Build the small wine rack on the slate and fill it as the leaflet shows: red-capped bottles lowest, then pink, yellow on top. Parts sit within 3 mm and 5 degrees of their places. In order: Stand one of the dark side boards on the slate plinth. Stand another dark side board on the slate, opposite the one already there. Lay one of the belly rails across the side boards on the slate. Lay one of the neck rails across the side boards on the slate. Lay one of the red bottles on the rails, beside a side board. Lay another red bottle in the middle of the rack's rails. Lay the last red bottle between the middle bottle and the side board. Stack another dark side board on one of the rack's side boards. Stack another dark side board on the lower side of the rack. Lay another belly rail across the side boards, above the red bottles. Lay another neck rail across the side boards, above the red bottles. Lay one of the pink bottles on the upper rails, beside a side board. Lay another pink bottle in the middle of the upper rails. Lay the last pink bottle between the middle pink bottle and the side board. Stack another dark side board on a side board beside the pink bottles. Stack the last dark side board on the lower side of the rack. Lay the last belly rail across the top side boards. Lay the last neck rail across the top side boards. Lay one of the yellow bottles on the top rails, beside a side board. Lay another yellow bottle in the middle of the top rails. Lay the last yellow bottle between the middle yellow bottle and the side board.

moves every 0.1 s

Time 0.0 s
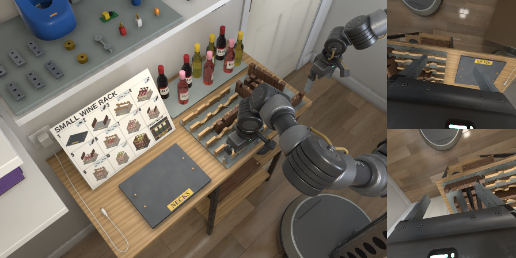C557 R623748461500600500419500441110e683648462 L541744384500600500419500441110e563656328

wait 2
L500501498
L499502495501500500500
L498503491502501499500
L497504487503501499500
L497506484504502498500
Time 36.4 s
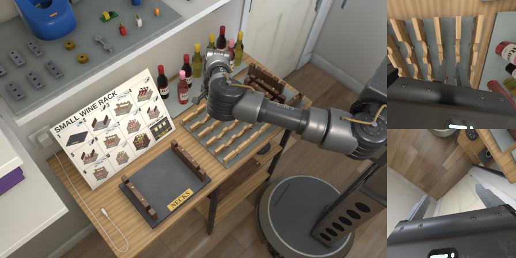C557 R651733553500600500401500486110e710645548 L521781453500600500454500589022e524688398

L511510523500484500500
L508511518500487500500
L506511513501490500500
L503508508501494500500
L502506505500497500500
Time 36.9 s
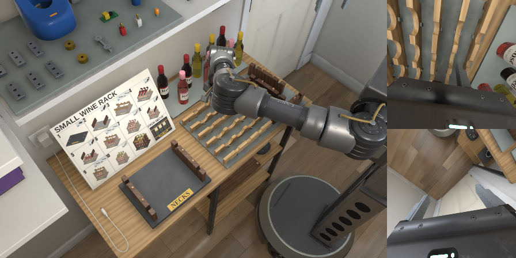C557 R651733553500600500401500486110e710645548 L525786462501600500436500577022e528693406

hold
hold
hold
hold
hold
L500503499
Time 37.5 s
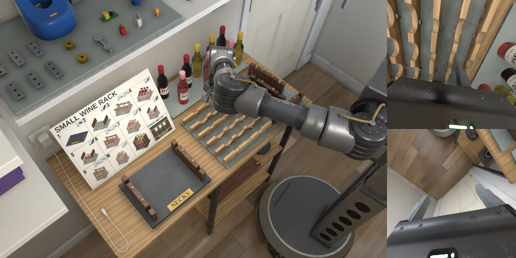C557 R651733553500600500401500486110e710645548 L525787462501600500435501576022e528694407

L500507499501499501500
L500514500
L500520500
L500524500
L500523500
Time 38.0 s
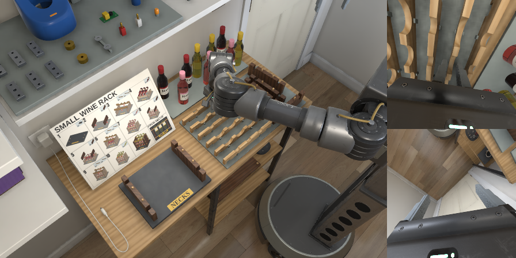C557 R651733553500600500401500486110e710645548 L525794462500600500434500576022e529699407

L500518500
L500511500
L500505499
hold
hold
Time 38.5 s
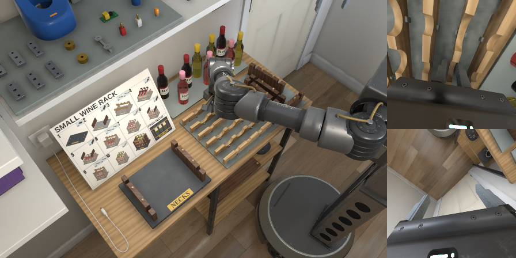C557 R651733553500600500401500486110e710645548 L525800462500600500434499576022e530703408

L500500500500500500478
hold
hold
hold
hold
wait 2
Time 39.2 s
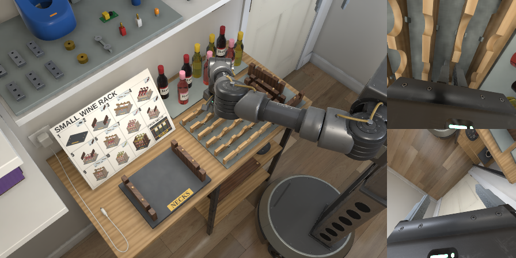C557 R651733553500600500401500486110e710645548 L525800462500600500435499576011e530703408

hold
L500497500
L500493500
L499486499
L497479496
L493471491
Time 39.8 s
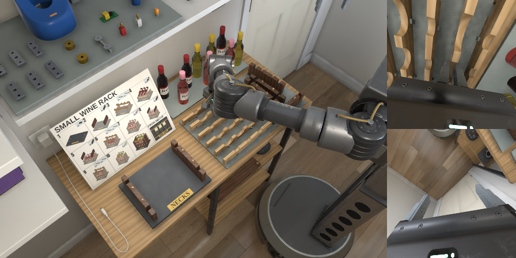C557 R651733553500600500401500486110e710645548 L525795461500600500435499576011e529700406

L487465485e490472483
L481463478e489467478
L476463471e489465472
L472468466e490472468
L468473463e491478466
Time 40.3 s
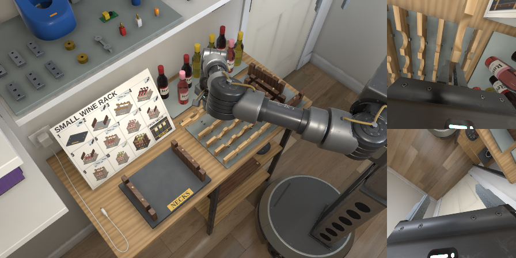C557 R651733553500600500401500486110e710645548 L514777450499600501435499576011e523685394

L466482460e493485468
L463488458
L463495457
L463498457
L463500457499501500500
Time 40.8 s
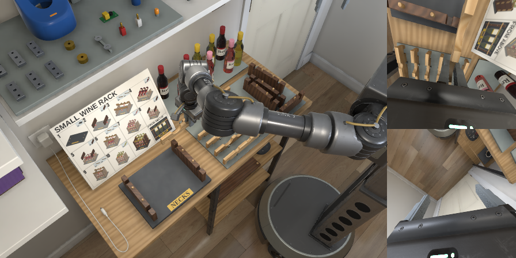C557 R651733553500600500401500486110e710645548 L496772430500600501435500576011e519680378

L462500457
L463500457
L463499457
L463500457
L465501459
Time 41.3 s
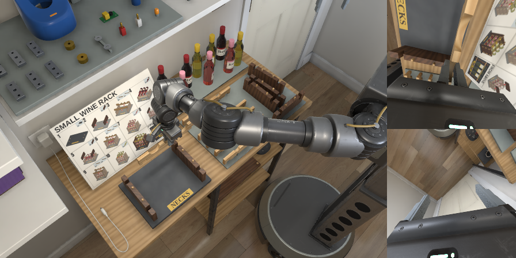C557 R651733553500600500401500486110e710645548 L478772411500600500435500576011e518681369

L469505464
L473508469
L481512478
L487513486
L493511492
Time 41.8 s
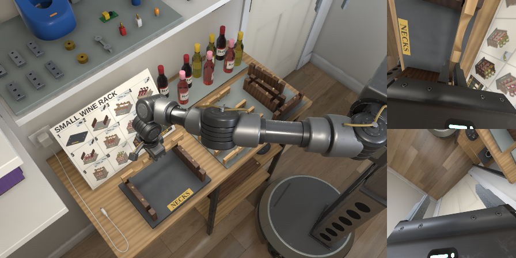C557 R651733553500600500401500486110e710645548 L464776395500600500435500576011e518687372

L497506496
L499503499
hold
hold
hold
hold
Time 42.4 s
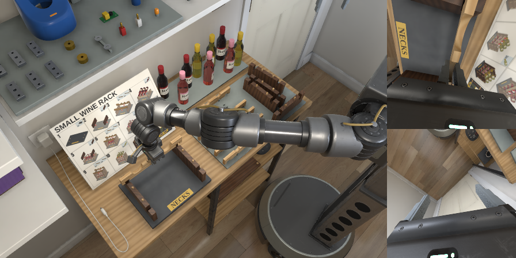C557 R651733553500600500401500486110e710645548 L463778394500600500435500576011e519689373

L501502500501500500509
L501505500
L501508499501500499500
L500510499501500499509
L500511500502500499509
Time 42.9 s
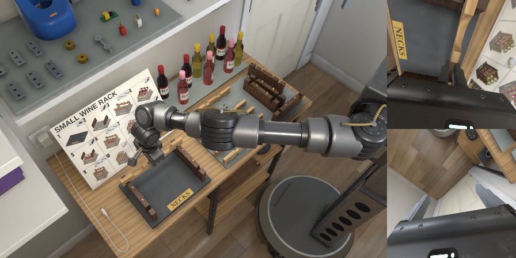C557 R651733553500600500401500486110e710645548 L463782394501600502435500576012e519691373

L500511500502500498509
L500509499
L500506499501501499500
L500503500501500499509
L502502501
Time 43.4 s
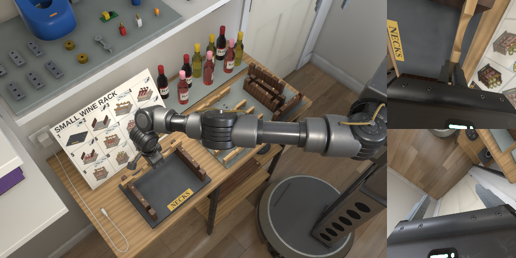C557 R651733553500600500401500486110e710645548 L463785394504600504436499576012e519696376

L502501502
L502501501
L501501501
L500502500
L499503499
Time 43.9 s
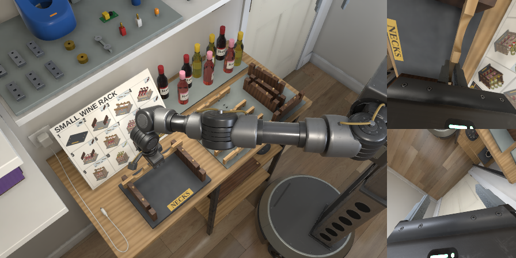C557 R651733553500600500401500486110e710645548 L463786394504600504435499576012e519696376

L498503498500500500509
L499503498499500501500
L500502499498500502500
L501501500
L501501501
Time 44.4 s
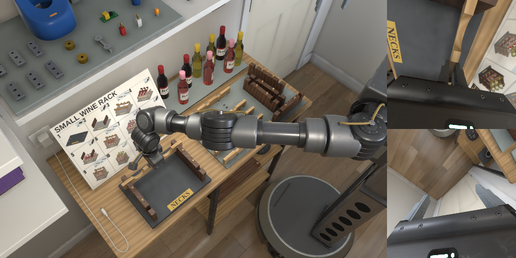C557 R651733553500600500401500486110e710645548 L463788394502600502435500576012e519697376

L502501502
L502501502
L501501501499500501500
L500503500
L500504499499500501500
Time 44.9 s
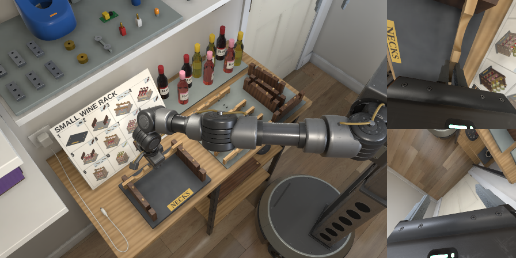C557 R651733553500600500401500486110e710645548 L463789394501600501435500576012e519697376

L500505499
hold
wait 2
L500501499500500500510
hold
hold
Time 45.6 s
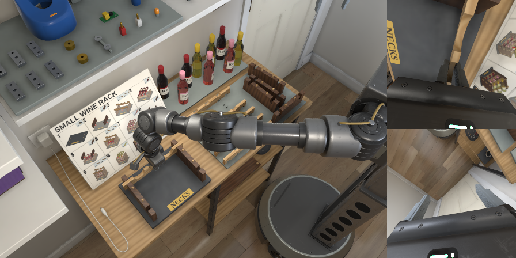C557 R651733553500600500401500486110e710645548 L463790394501600501435500576022e519698376

hold
hold
hold
L500497500
L500493501
L500486501
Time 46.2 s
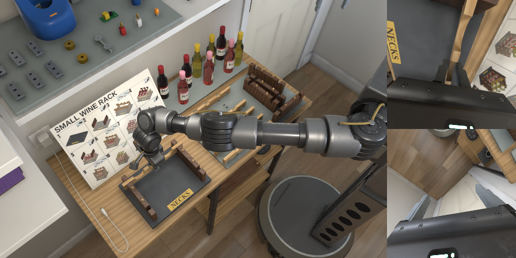C557 R651733553500600500401500486110e710645548 L463788394500600501435500576022e519697376

L501479501
L503472503
L508468505
L515470512
L523476519
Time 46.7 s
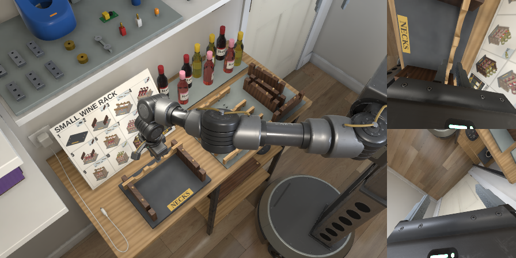C557 R651733553500600500401500486110e710645548 L467775397500600501435499576022e518686369

L531484527500500500500e501481486
L537490533
L541495536
L543498538
L544501539
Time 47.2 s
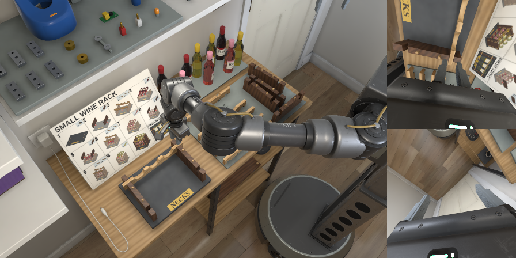C557 R651733553500600500401500486110e710645548 L487771414499600501435499576022e518681365

L544506539
L543509537
L542511537e501504525
L542512537
L543513538
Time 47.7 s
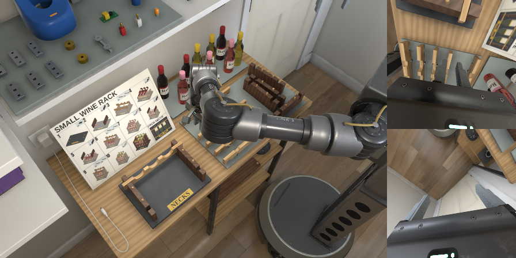C557 R651733553500600500401500486110e710645548 L509776433500600501435499576022e519683376

L542512537
L541512536
L539514533500499500500
L535515530
L526515523
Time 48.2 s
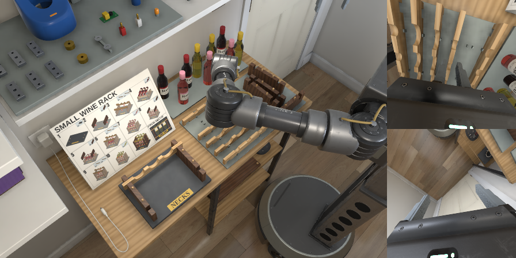C557 R651733553500600500401500486110e710645548 L529783449500600500435500576022e522690392

L519513517
L511510509
L506506505
hold
hold
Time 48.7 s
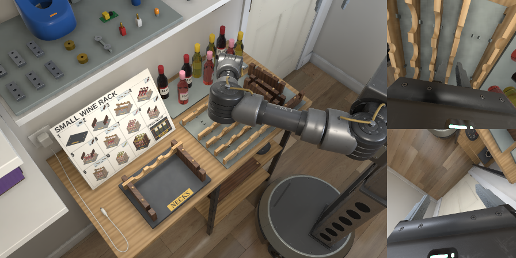C557 R651733553500600500401500486110e710645548 L534786453500600500435500576022e524693398

hold
L500501500
L501504500
L501510500499501499500
L501514501e503506506
L500519501e503509506
